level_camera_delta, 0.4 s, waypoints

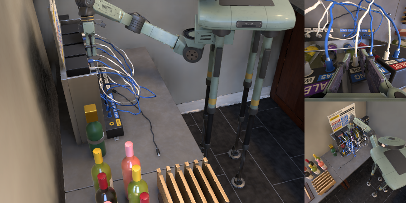R -322 796 1406, 3 95 -31, 26 -31 -91, 27. Base. Camera 1924, -2 62 78, 100 3 0

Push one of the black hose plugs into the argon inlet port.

R556462521501487502500 B500500500
